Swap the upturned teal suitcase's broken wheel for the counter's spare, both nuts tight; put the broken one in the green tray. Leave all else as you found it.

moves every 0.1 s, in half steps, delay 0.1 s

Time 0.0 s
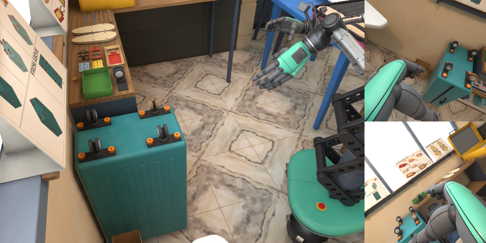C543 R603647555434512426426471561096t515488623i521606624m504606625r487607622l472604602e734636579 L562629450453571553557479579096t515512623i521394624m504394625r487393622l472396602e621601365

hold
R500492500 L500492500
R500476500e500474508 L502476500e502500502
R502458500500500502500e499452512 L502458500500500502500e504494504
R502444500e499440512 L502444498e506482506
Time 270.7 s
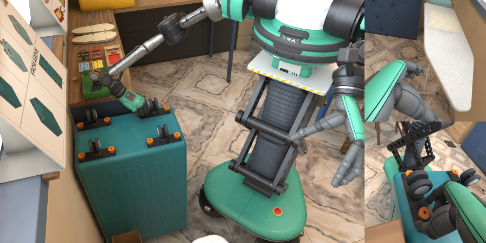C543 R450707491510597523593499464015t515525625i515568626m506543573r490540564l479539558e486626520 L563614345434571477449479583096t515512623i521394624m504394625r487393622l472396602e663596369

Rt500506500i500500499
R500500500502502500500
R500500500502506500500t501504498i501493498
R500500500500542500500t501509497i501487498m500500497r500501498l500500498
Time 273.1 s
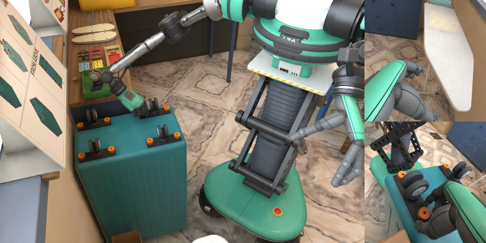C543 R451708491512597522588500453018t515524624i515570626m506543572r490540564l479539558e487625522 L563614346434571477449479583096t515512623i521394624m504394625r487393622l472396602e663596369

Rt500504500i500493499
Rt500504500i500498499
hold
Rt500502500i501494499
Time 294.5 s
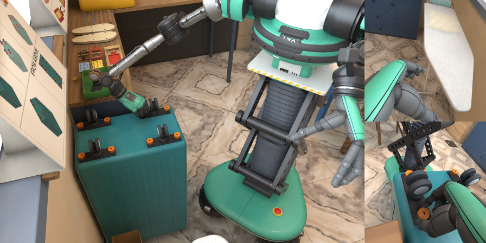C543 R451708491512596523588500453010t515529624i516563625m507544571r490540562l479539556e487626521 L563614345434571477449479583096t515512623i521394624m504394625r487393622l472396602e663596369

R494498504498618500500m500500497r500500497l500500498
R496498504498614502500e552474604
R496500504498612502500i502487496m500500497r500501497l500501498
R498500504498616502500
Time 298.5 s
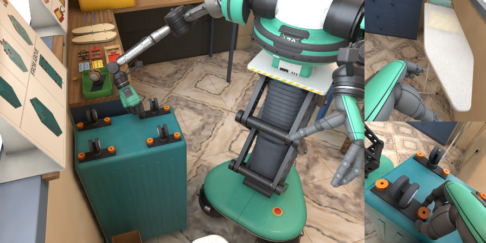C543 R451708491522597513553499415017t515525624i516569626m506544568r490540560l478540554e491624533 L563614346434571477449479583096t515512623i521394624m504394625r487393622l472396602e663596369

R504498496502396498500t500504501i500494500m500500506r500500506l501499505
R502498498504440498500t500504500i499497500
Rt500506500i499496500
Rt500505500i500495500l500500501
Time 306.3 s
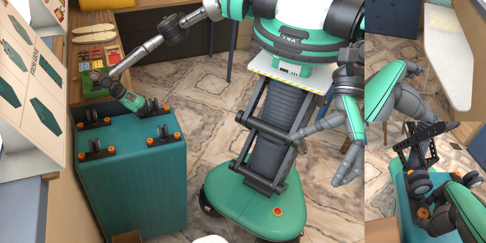C543 R450707491509597525594500466007t514531624i516563625m506543565r491541558l479541553e486626519 L563614346434571477449479584096t515512623i521394624m504394625r487393622l472396602e663596369

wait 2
R502498498500502500500t507537482m500501499r500501499
R500498500500514500500
R500498500500526500500
R500498500498534500500
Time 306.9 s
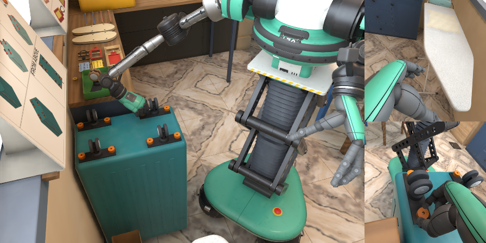C543 R450707491509596525593500463008t514531624i516563625m506545563r490542556l478542551e486626520 L563614346434571477449479584096t515512623i521394624m504394625r487393622l472396602e663596369

R500498498498534500500
R498498498498534500500
R498500498500532500500t511537482r500501500
R498500496500526500500
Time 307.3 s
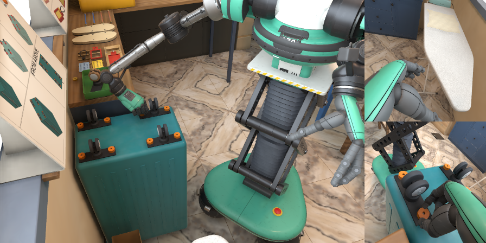C543 R450707491515597522582500443008t510531623i516563625m506545563r490542556l478542551e487626523 L563614346433571477449479584096t515512623i521394624m504394625r487393622l472396602e663596369

R500500500500496500500t514537482
hold
R500500498
hold
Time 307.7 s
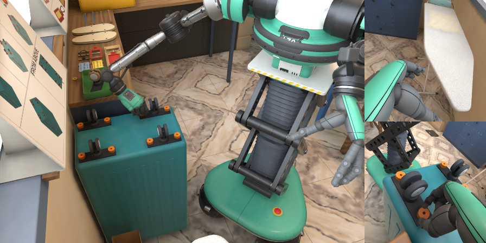C543 R450707491515597521580500440008t510531623i517563625m506545563r490543556l478542551e488626524 L563614346433571477449479583096t515512623i521394624m504394625r487393622l472396602e663596369

hold
R500500500500502500500
R500498500500512500500t514538481i506466482
R500498500500524500500
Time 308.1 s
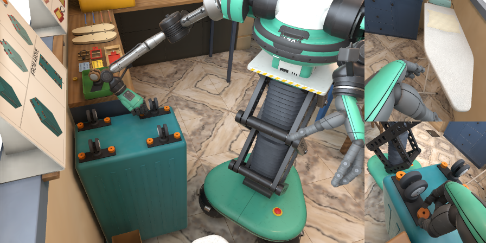C543 R450707491515596521580501440008t511531623i517564625m506545563r490543556l478542551e488626524 L563614346434571477449479583096t515512623i521394624m504394625r487393622l472396602e663596369

R498498500498532500500
R500498500500492500500
Rt507535482i507467483
hold
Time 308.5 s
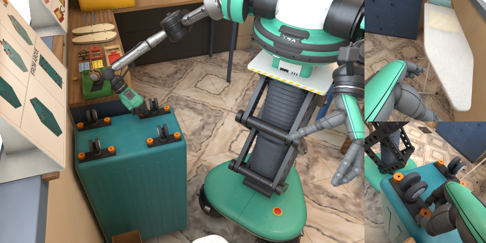C543 R451708491516596521577500437005t520534623i515562624m506545562r490543556l478542551e489626526 L563614346433571477449480584096t515512623i521394624m504394625r487393622l472396602e663596369

Rt503534483
hold
R500500500500500500500
R500500500t502534483i507467483
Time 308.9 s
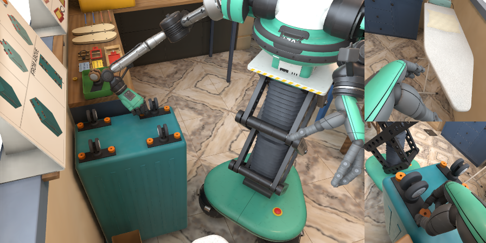C543 R451708491516596521578500438005t521534623i515562624m506545562r490543556l478542551e488626525 L563614346433571477449479584096t515512623i521394624m504394625r487393622l472396602e663596369

hold
hold
R500500500500500500500t501534483
hold
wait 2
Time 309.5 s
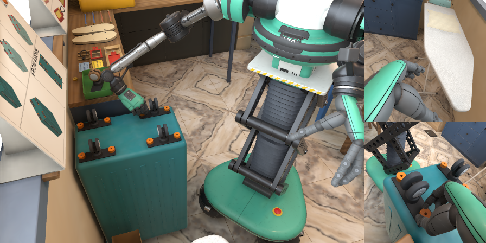C543 R451708492517596521579500438005t520534623i515562624m506545562r490543556l478542551e488626525 L563614346433571477449479584096t515512623i521394624m504394625r487393622l472396602e663596369

Rt501529486i506471486
Rt500513496i502487496
Rt500499500i500501500
Rt500499500i500501500
Rt500499500i500502500
Rt500499500
Rt500496500i500504500
Rt497492500i500507500m500499505r500498504l500500503
Rt496493500i500507501m500499506r500499503l500499504
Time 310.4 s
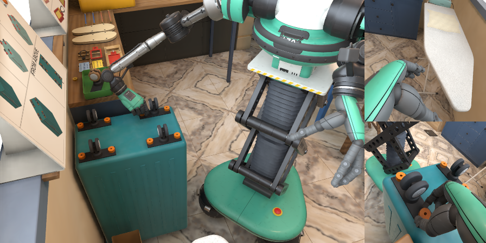C543 R451708491517596521579500438010t520530624i515566624m506545562r490543556l478542551e488626525 L563614346434571477449479583096t515512623i521394624m504394625r487393622l472396602e663596369

Ri500503501m500500506r500498507l501498506
Rt498499500i500499500m500500506
R498498498i500498500m500500505r500500504l500500502
R496496498500502502500t499500500m500499504r500500502l500500502
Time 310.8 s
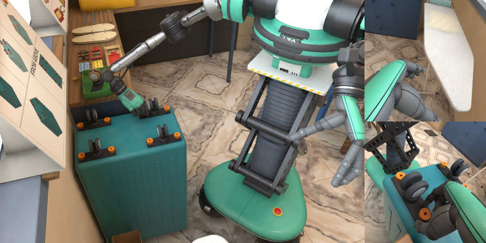C543 R451708491517596521579500438019t516523624i515571625m506544570r490540563l479540557e488626525 L563614346434571477449479583096t515512623i521394624m504394625r487393622l472396602e663596369

R494496496498522502500m500500502r500500502
R492496496498544502500m500500502
R494496498498540502500m500500501
Rl500499501
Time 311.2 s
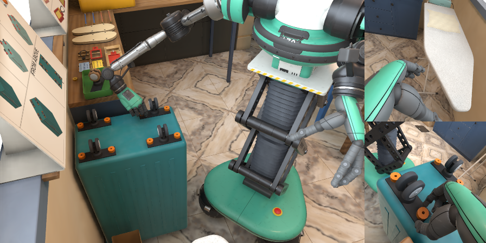C543 R450707491519597518569500427018t515523624i515570625m506544574r490541565l479540559e489626527 L563614345434571477449479584096t515512623i521394624m504394625r487393622l472396602e663596369

R500500500498504500500
hold
hold
R502500500
